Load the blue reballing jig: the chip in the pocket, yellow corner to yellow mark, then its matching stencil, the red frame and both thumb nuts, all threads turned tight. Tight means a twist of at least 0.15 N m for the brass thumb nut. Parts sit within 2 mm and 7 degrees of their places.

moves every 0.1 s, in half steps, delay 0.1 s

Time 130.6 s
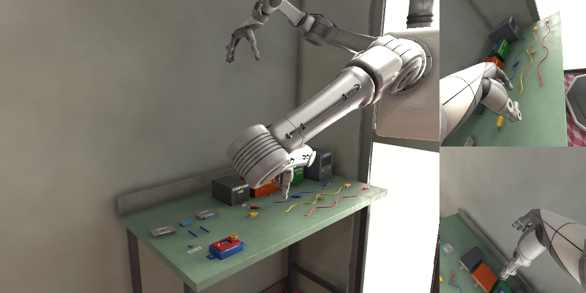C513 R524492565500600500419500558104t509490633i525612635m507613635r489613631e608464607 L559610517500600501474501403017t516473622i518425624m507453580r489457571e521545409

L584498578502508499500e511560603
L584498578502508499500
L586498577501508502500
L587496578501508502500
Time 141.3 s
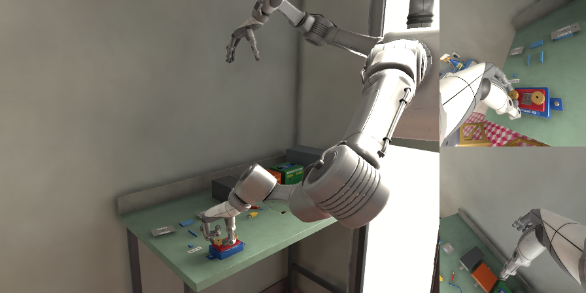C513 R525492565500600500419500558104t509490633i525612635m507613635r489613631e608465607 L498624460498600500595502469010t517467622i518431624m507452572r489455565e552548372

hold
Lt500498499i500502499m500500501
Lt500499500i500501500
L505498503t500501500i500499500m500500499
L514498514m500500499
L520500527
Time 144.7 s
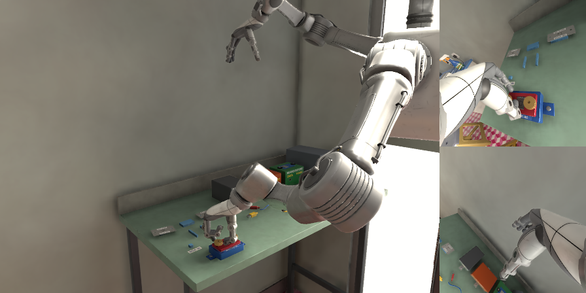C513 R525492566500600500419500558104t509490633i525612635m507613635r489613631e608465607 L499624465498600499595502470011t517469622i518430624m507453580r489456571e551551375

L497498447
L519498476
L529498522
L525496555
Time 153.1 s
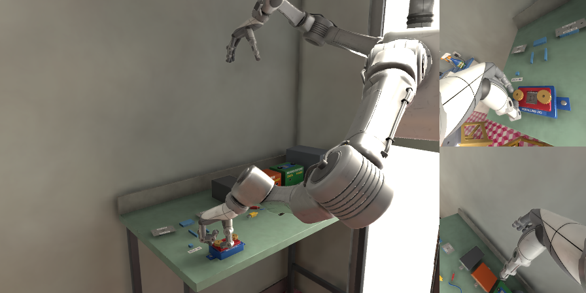C513 R525492565500600500419500558104t509490633i525612635m507613635r489613631e608465607 L497624457498600499595502470011t516469622i518432623m507453580r489456571e553547370

L527498553
L507498554
L485498526i501506499
L475496479i500502500
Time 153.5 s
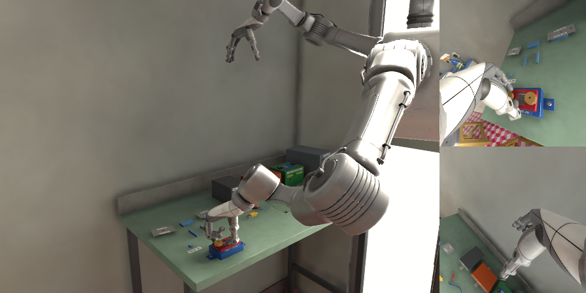C513 R524492566500600500419500558104t509490633i525612635m507613635r489613631e608465607 L500625464498600499595502470012t517469622i518428624m507453580r489456571e552552374

L480498446
L500498448
L519498476
L529498522
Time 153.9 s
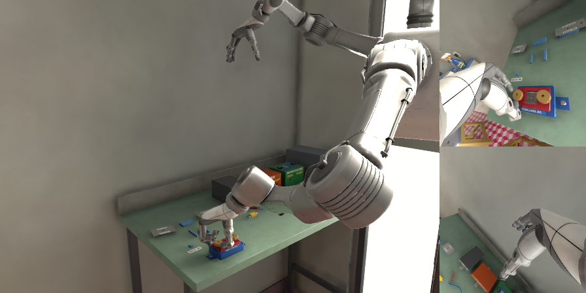C513 R525491565500600500419500558104t509490633i525612635m507613635r489613631e608465607 L497624457498600499595502470012t516469622i518430624m507453580r489456571e553547371

L525498555e486532533
L507498554e477526535
L486498527i501506498e480510522
L475496479i500502499
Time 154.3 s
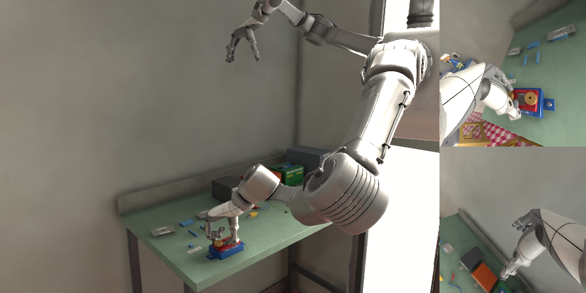C513 R524492566500600500419500558104t509490633i525612635m507613635r489613631e608465607 L500625464497600499595502470012t517469622i518429624m507453580r489456571e552552374

L480496446
L500498448i500499500
L516498473i500499500
L525500508
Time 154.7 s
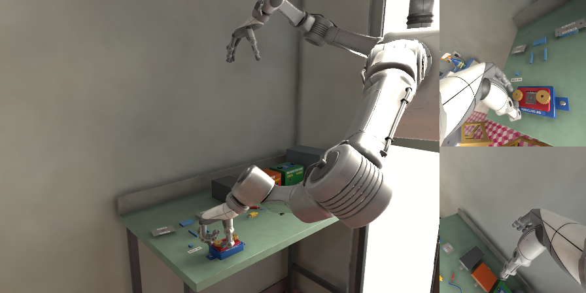C513 R525491565500600500419500558104t509490633i525612635m507613635r489613631e608465607 L497624457497600499595502470012t516469622i518430624m507453580r489456571e553547371

L520498527i500501500
L513496525
L510496512
Li501507498
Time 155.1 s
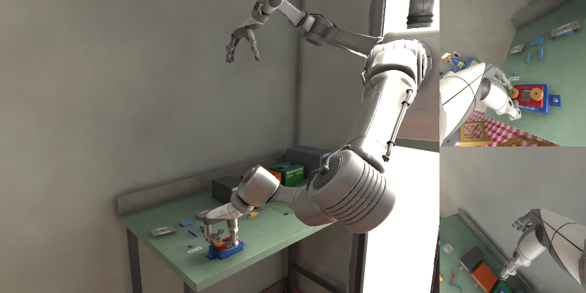C513 R524492565500600500419500558104t509490633i525612635m507613635r489613631e608465607 L500624459497600499596502470014t517469622i517425625m507453580r489456571e554550371

L508498504500502500500i501508498
Li502509497
L504498505i502510497
L498498504500500497500i502511496
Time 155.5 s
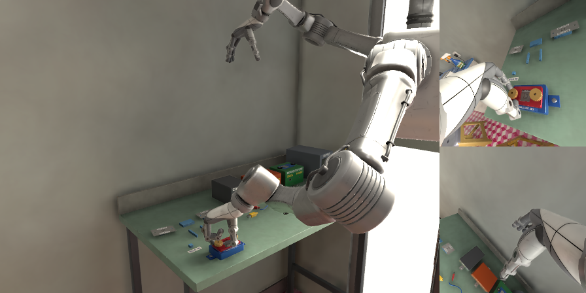C513 R524492565500600500419500558104t509490633i525612635m507613635r489613631e608465607 L500624460497600499595502470014t517469622i517424625m507453580r489456571e554550372

L495498504502500496500i502511496
L495498504502502496500i502511496
hold
hold
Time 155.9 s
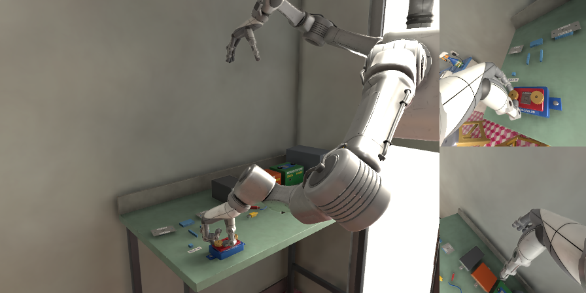C513 R525492566500600500419500558104t509490633i525612635m507613635r489613631e608465607 L498625460500600500595500470011t517469622i518430623m507453580r489456571e552549372

hold
Li501506498
Lt501490497i502511496m500500499r500500499
Lt502479493i504520491m500500497r500500497
Lt503471488i505527484m500500496
Lt503472488r500500497
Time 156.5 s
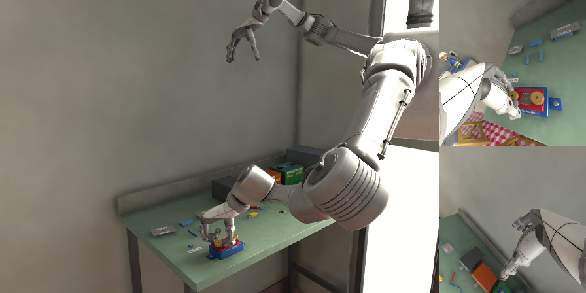C513 R525492565500600500419500558104t509490633i525612635m507613635r489613631e608465607 L498625460500600500595500469008t517467622i520432623m507453579r489456570e552549372

L503496500500512500500t503472488i503527484m500500497r500500497
L503496500500534500500t503473488m500500497r500500497
L503496500500550500500t503473488m500500497r500500497e473442486
L504496499500558500500t503473488m500500497r500499497
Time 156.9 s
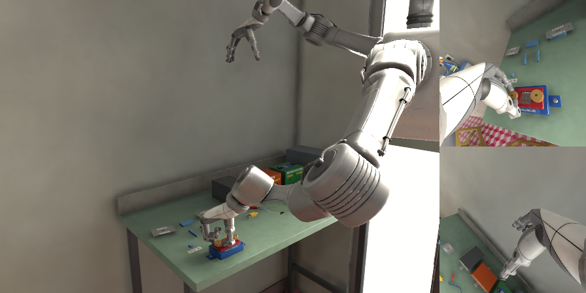C513 R525492566500600500419500558104t509490633i525612635m507613635r489613631e608465607 L498625461500600500591500460007t517466621i518433623m507453574r489456566e551546371

L503496500500560500500t503473489m500500497r500499497
L503496500500560500500t503474489m500500497r500499497
L503496500502558499500t503474489m500500497
L503496500502560499500t503474489m500499498r500499498
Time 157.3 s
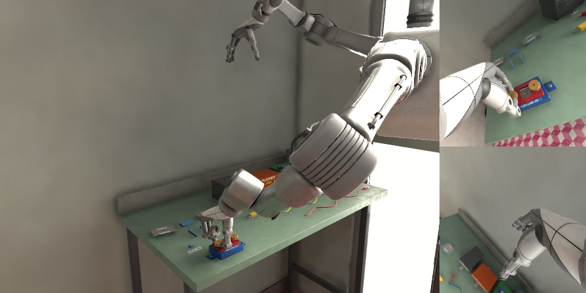C513 R525492565500600500419500558104t509490633i525612635m507613635r489613631e608464607 L498625460500600499567499426006t517465621i518433623m507453570r489455562e544533369

L503496500502560499500t503474489m500499498
L503496500500560500500t503474489m500499499r500499499
L504496499500556500500t503474489
L503496500500552500500t503474489
